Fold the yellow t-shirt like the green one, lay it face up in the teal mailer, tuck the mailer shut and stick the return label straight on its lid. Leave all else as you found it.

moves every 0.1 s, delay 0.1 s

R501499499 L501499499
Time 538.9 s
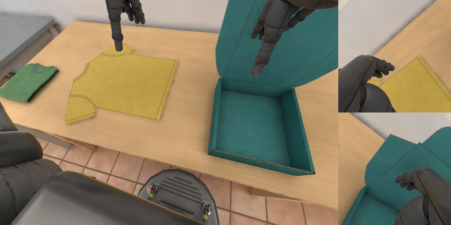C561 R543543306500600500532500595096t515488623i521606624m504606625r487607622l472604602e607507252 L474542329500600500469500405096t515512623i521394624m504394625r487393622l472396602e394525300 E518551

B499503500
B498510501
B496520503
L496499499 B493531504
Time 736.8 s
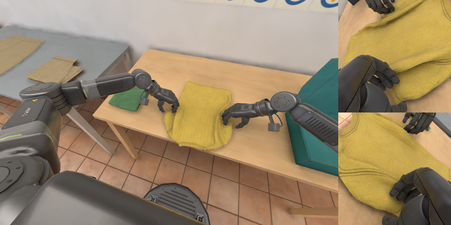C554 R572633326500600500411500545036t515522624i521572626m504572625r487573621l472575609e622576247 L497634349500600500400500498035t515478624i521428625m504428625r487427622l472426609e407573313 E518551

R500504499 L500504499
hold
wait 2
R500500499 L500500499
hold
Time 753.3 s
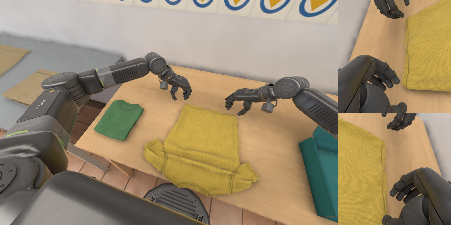C554 R574621338500600500428500570036t515522624i521572626m504572625r488573622l472575609e621571251 L514620358500600499402500481035t515478624i521428626m504428625r488428621l472426609e420570321 E518551

R505504496500501500500 L511500497501488500500
R505505496500502500500 L511501497501487500500
R504506497 L512502496500486500500
R503506497500502500500 L513502496500485500500
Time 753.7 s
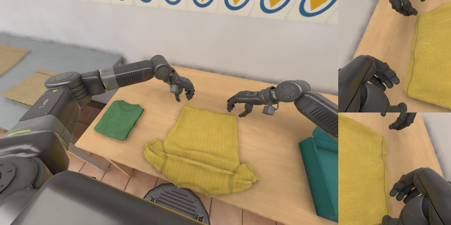C554 R576624337500600500430500571036t515522624i521572626m504572625r488573622l472575609e622572249 L518621357500600500407500463035t515478624i521428626m504428625r488428621l472426609e423570321 E518551

R503507497 L514503496500485500500
R503507497501501500500 L513503496500484500500
R502507498501501500500 L513504496500484500500
R502507498 L513505496501484500500
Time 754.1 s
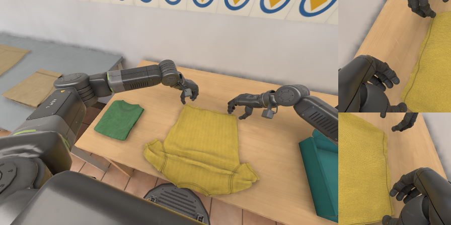C554 R578627336500600500431499572036t515522624i521572626m504572625r488573622l472575609e622573248 L524623356500600500418500443035t515478624i521428626m504428625r488428621l472426609e428572322 E518551

R501508498 L513506496500485500500
R501508498 L513507496500485500500e517506502
R501507498 L512507496500485500500
R501507499 L511508496500486500500
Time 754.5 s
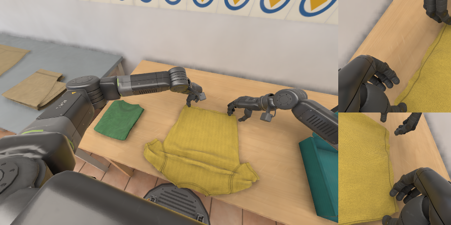C554 R578631336500600500431499573036t515522624i521572626m504572625r488573622l472575609e622575247 L530626355500600500432500427035t515478624i521428626m504428625r488428621l472426609e435575323 E518551

R500507499 L510512496500487500500
R499506499 L508516497501489500500
R499505499 L507517497501490500500
R499504499 L506515497500492500500
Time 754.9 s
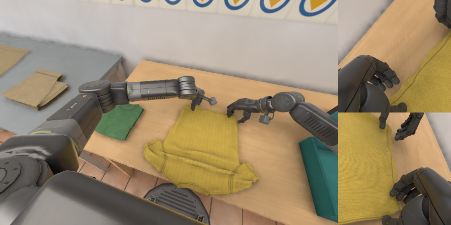C554 R579634336500600500431500573036t515522624i521572626m504572625r488573622l472575609e622576247 L534632353500600500445500416035t515478624i521428626m504428625r488428621l472426609e441580322 E518551

R499502499 L503509498500495500500
hold
hold
hold
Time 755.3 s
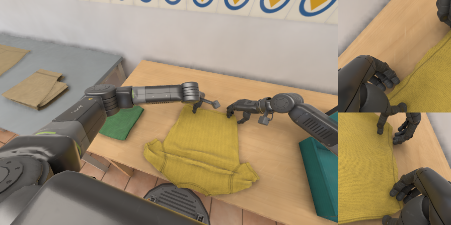C554 R579635336500600500431499573036t515522624i521572625m504572625r488573622l472575609e621576247 L534635353500600500449500414035t515478624i521428626m504428625r488428621l472426609e443582321 E518551

hold
hold
L499498500
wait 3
L499500499
R499500500 L499501499
R499501500 L499501499
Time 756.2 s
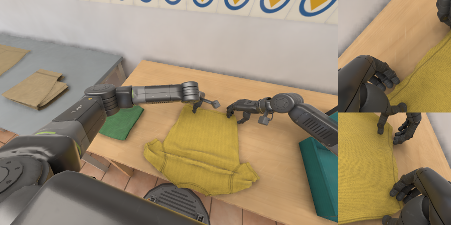C554 R579634336500600500431499573036t515522624i521572626m504572625r488573622l472575609e621576247 L534635353500600500449500414035t515478624i521428626m504428625r488428621l472426609e443582321 E518551

R498501499 L499501500
R499501499 L499501500
R499502499 L499501499
R499502499 L499501499
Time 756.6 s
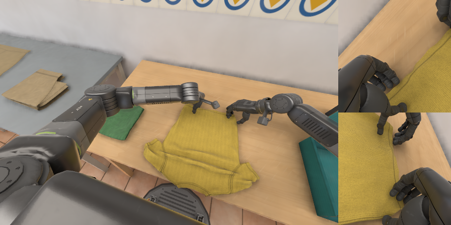C554 R578635336500600501431499573036t515522624i521572625m504572625r488573622l472575609e621577247 L534635353500600500449500414035t515478624i521428626m504428625r488428621l472426609e443582321 E518551

R499502499
L499501500t500501501
hold
Rm500501501
R500502499499500499500 L499502499
hold
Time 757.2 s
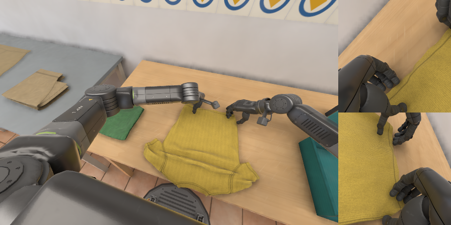C554 R578636336499600501431499573035t515522624i521572625m504571625r488573622l472575609e621577247 L535635354500600500449500414035t515478625i521428626m504428625r488428621l472426609e443582321 E518551

Lt501501500
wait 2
R499502499t500504500i500495500m500496501r500495500l500494500 Lt501495500i500505500m500505500r500504500l500506500
R499502500 L498502498
R498502500t500504500i500495500m500496500r500495500l500494500 L497501497i500506500m500505500r500504500l500505500
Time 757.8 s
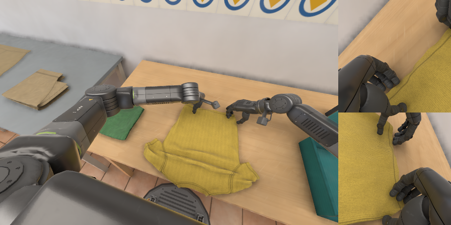C554 R578635336500600501431499573031t515523624i521569625m504569625r488570622l472572609e621577248 L535635353500600500449500414031t515477624i521431626m504430625r488430621l472429609e443582321 E518551

R498502500t500503500i500495500m500495500r500495500l500495500 L497502497t500495500i500506500m500505500r500504500l500505500
R499502500t500503500i500495500r500495500l500495500 L498502497t500495500i500506500m500505500r500504500l500505500
R499502501t500503500i500495500m500496501r500495500l500495500 L497501497t500495500i500506500m500505500r500504500l500505500
R499502501t500504500i500494500m500496501r500495500l500495500 L497502497t501495500i500506500m500505500r500504500l500505500
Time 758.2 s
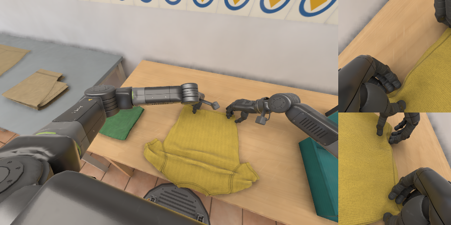C554 R577635337500600501431499573021t515527624i521563626m504564625r488564622l472565609e621577249 L534635352500600500449500414020t514472625i521438626m504437625r488435621l472435609e442583321 E518551

R498502501t500504500i500494500m500496501r500495500l500495500 L497502498t501495500i500506500m500505500r500504500l500505500
Rt500504500i500494499m500496500r500495500l500495500 L497502498t500495500i500506500m500505500r500504500l501505500
R499503500t500504500i500494499m500496500r500495500l500495500 L497502497t500494500i500507500m500505500r500504500l501505500
R499503500t500504500i500495500m500496500r500495500l501495500 L497502497t500494500i500507499m500505500r500504500l500505500
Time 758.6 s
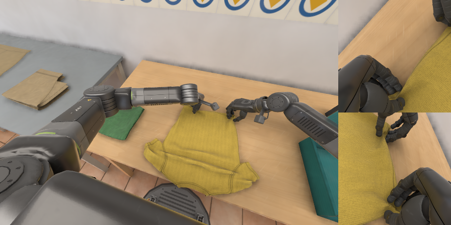C554 R577635338500600501431499573011t515531624i521557625m504558625r488557622l472559609e620577250 L534635351500600500449500414009t515468625i521445626m504443626r488440621l472442609e442583321 E518551

R498502501t500505500i500496500m500497501r500494500l501495500 L497502497t500494500i500507498m500506500r500504500l500504500
R498502501t500505500i500495500m500497501r500494500l500495500 L497502497t500493499i500506498m500506499r500504500l500505500
Rt500505500i500495500m500496501r500494500l500495500 L497502497t500498499m500507499r500504500l500505500
R499502500t500506500i500495499m500496501l500496500 L498502497t501491497m500504498r500506500l500504500
